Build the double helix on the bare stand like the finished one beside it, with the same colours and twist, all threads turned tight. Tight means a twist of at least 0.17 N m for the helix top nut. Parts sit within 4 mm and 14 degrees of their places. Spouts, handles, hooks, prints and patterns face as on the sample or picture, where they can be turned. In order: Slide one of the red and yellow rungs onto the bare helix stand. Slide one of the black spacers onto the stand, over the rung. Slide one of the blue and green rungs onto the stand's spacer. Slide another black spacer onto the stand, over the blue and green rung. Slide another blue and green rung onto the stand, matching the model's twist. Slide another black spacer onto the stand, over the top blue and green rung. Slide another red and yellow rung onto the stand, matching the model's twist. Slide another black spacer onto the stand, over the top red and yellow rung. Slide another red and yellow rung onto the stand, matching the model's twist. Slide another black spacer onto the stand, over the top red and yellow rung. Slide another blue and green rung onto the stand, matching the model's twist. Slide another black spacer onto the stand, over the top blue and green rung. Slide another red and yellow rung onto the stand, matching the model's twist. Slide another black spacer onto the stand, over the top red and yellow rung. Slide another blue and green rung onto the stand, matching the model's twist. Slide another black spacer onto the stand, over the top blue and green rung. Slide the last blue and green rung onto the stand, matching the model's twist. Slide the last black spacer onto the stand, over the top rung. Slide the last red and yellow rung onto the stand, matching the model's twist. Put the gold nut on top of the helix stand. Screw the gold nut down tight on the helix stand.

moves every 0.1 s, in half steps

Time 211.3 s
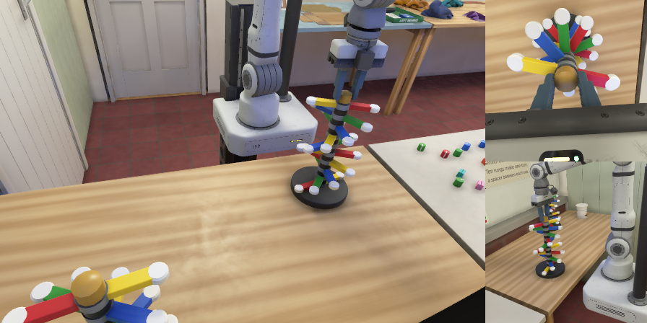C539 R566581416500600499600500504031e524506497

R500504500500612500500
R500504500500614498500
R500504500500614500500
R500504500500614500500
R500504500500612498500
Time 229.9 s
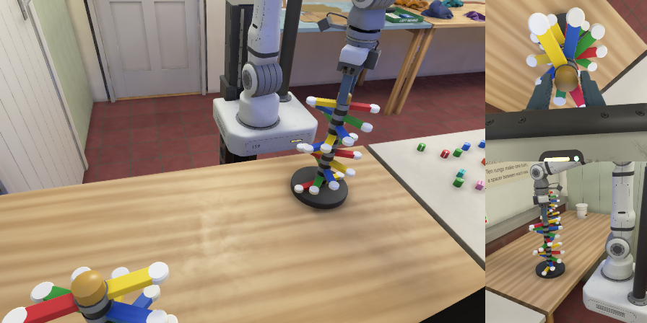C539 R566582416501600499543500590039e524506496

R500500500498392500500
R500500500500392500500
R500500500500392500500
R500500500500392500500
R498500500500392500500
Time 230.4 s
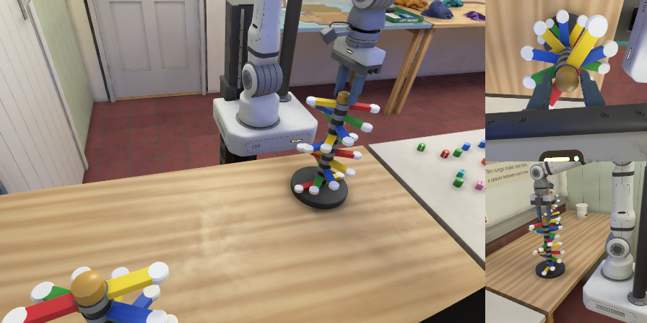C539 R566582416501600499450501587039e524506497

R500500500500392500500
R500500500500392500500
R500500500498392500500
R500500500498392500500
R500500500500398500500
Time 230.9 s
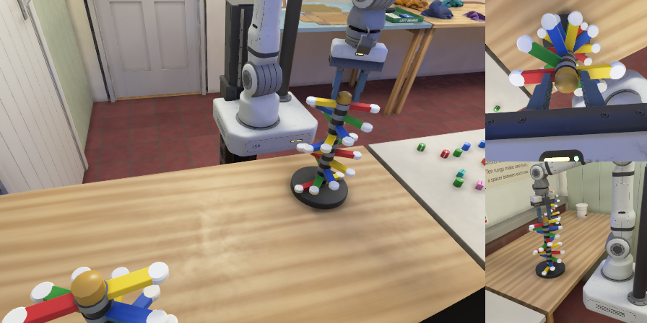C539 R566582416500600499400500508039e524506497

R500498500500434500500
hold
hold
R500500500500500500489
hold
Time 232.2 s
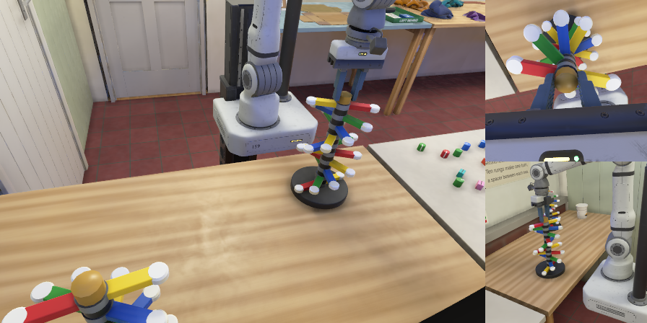C539 R566582416500600499400500498031e524506497

R500504502500608500500
R500504502500608500500
R500504502500608500500
R502504500500608500500
R502504500500608500500
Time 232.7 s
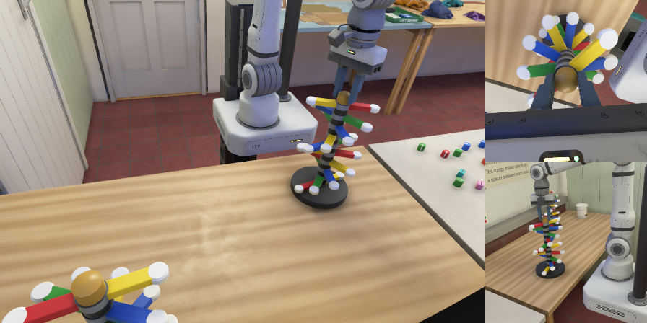C539 R566582416500600499441501581031e524506497

R502504500500610498500
R502504500500610498500
R502504500500608500500
R502504500500608500500
R502504500500610500500
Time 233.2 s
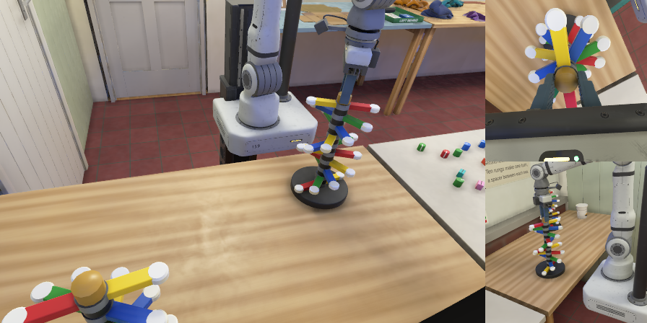C539 R566582416500600499525501597031e524506497

R502504498500610500500
R502504498500608500500
R502504498500608500500
R502504498500608500500
R502504498500610500500
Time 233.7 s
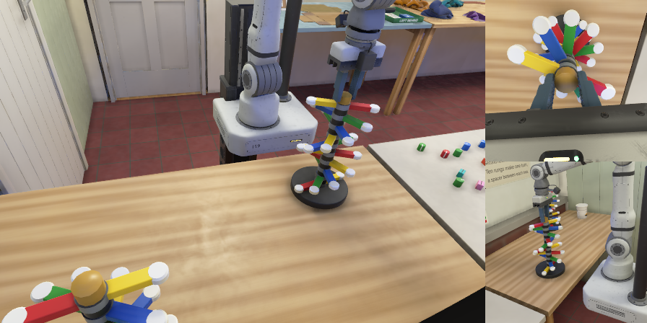C539 R566582416500600499597500525031e524506496

R502504498500610500500
R502504498500610500500
R499504496500608500500
R499504496500608500500
R500504498500608500500
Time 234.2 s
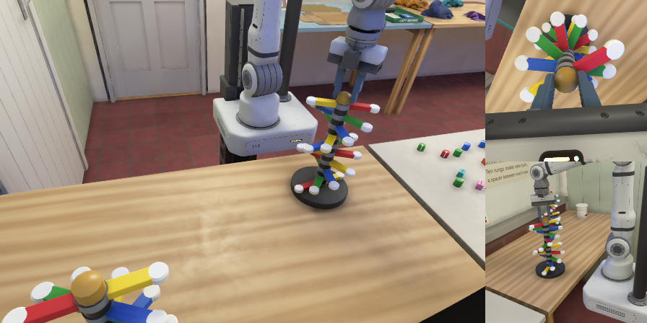C539 R566582416501600499575499434031e524506496

R500504498500610500500
R500504498500610500500
R498504498500608500500
R498504498500608500500
R498504498500610500500
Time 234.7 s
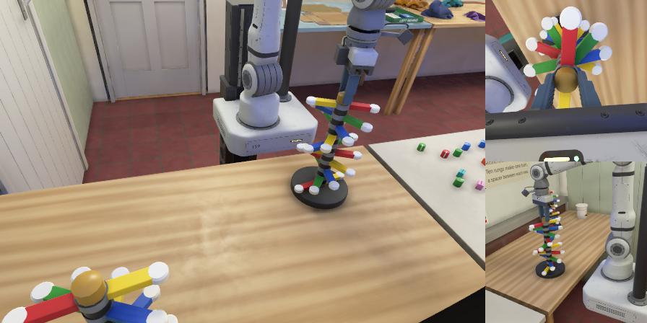C539 R567582416501600499488499401031e524506497

R498504498500610500500
R498504500500608500500
R498504500500602500510
R498504500500566500507
R498504500500526500500
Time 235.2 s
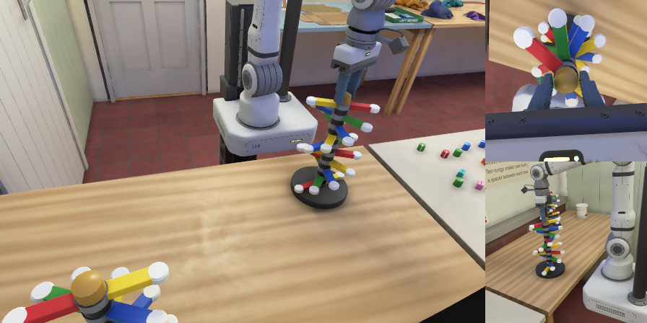C539 R566583416500600499422500437041e524506497

R500502500
hold
hold
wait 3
R500498500500456500500
R500498500500410500500
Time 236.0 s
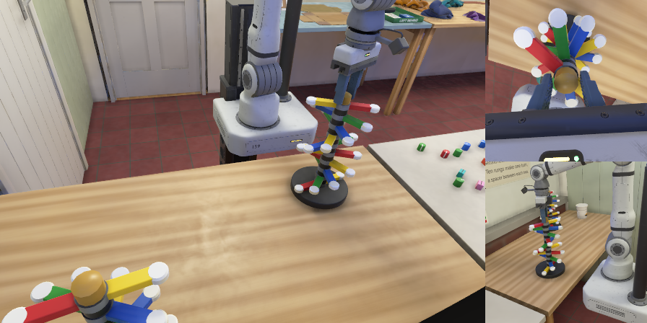C539 R566583416500600499429499429038e524506497

R500498500500388500500
R500498500500388500500
R500498500500388500500
R500498500500386500500
R500500500500386500500
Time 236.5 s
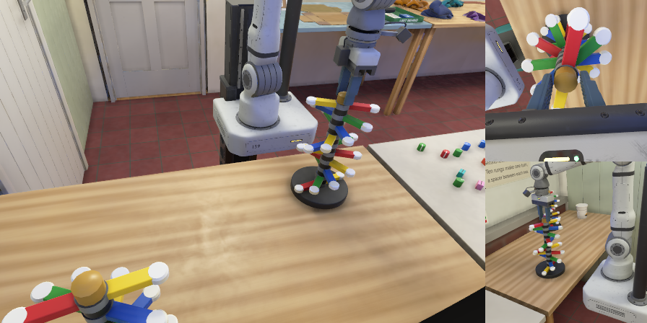C539 R566582416501600499522499402038e524506497

R500500500500386500500
R500500500500388500500
R500500500500388500500
R500500500500386500500
R500500500500386500500
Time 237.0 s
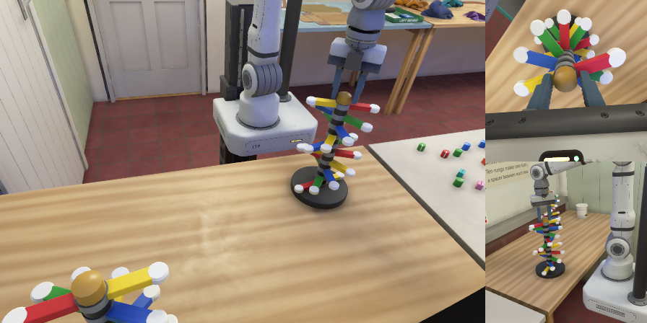C539 R566582416501600499594499467038e524506497

R500500500500388500500
R500500500500388500500
R500500500500386500500
R500500500498386500500
R498500500498386500500
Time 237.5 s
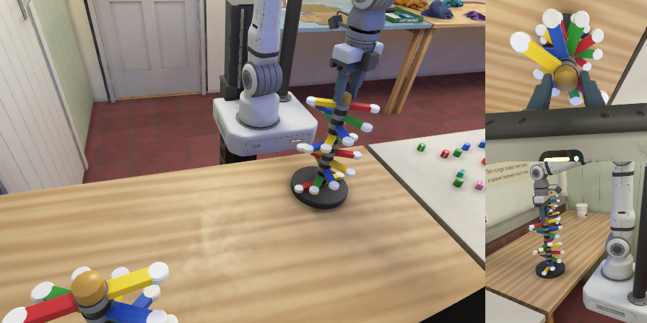C539 R566582416501600499578500563038e524506496

R498500500500388500500
R500500500500388500500
R502500500500386500500
R500498502500386500500
R500498500500388500500
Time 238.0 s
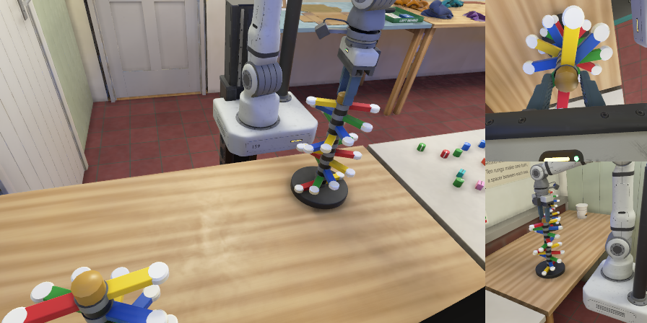C539 R566582416501600499487501599038e524506496

R500500500498388500500
R500500500498386500500
R500500500500386500500
R500500500500394500500
R500500500500432500500
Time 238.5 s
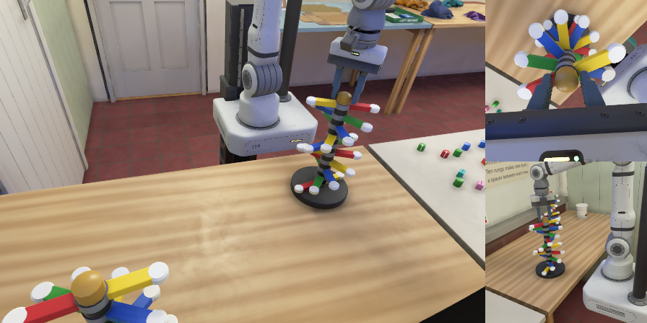C539 R566582416500600499410501543038e524506496

hold
R500500500500496500500
R500500498500500500489
hold
hold
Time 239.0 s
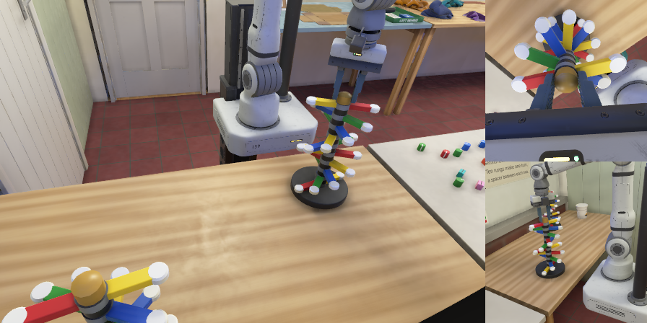C539 R566582416500600499405501532031e524506496

hold
hold
R500500500500500500495
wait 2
R500502500500542500500
R500502500500584500500
R500504500500604500500
R502506500500606500500
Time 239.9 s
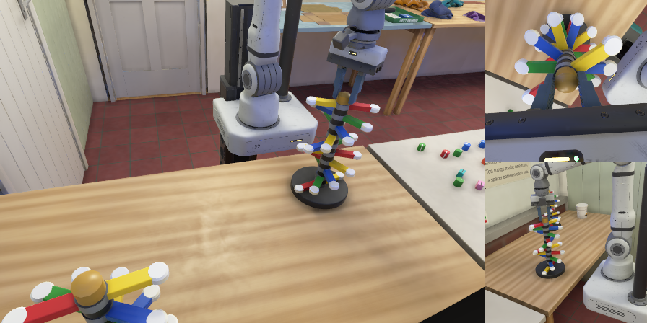C539 R566582416500600499430501572031e524506497

R502506500500606500500
R502506500500606500500
R502506500500606500500
R500506500500608500500
R498506500502608500500
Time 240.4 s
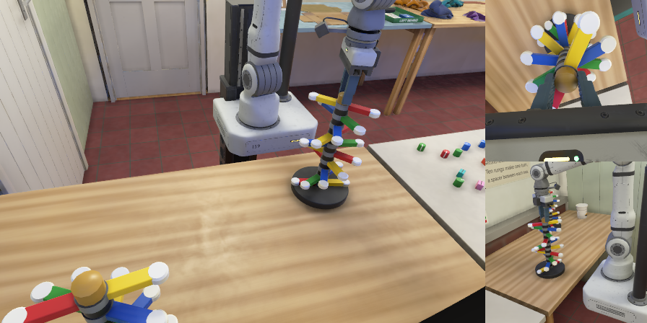C539 R566583416501600498516501599031e524506497

R500506500502610500500
R500506498502610500500
R500504500502608500500
R500504500502608500500
R500504500500600500500
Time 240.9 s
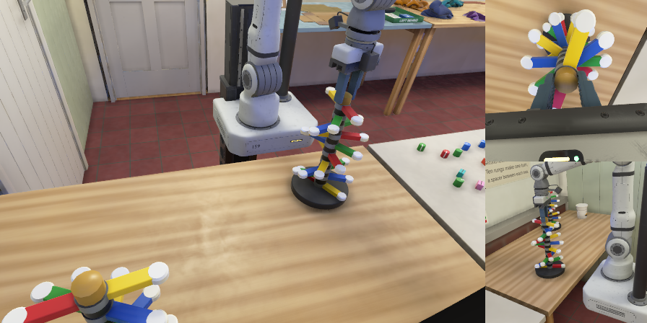C539 R566583416500600499589500545031e524506497

R500504500500566500500
hold
R500504500502508500500
hold
hold
